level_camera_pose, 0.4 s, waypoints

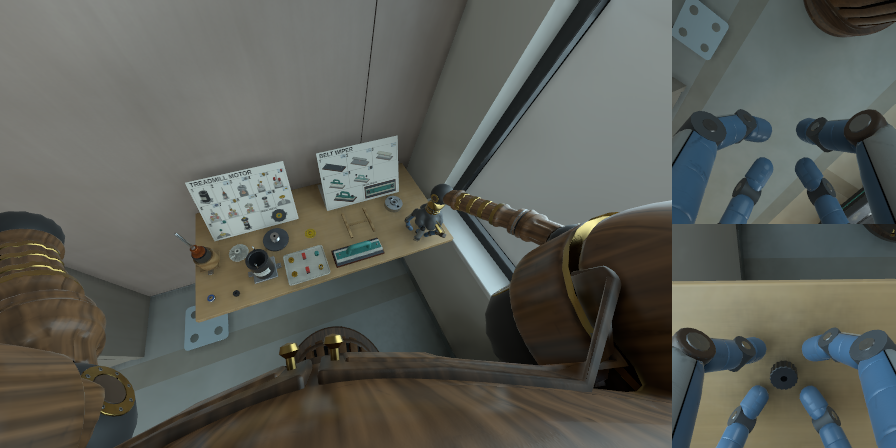R 409 958 553, -1 100 0, -89 0 46, 54, tips 0 -37 179, 37 0 179, 0 37 178, -36 0 178. L -575 624 -218, 0 100 0, 98 0 18, 40, tips 0 30 179, 30 0 179, 0 -29 179, -30 0 179. Base. Head -10 58. Camera 1799, 0 85 53, 100 0 0
R602739388499600500411500546054t500500500i500500500m500500500r500500500 L356656195500600500598500518040t500500500i500500500m500500500r500500500 B500500500 E500500

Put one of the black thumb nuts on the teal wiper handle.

R602739388500600500411500546045t500505500i495500500m500496501r504500501 L356656195500600500598500518039
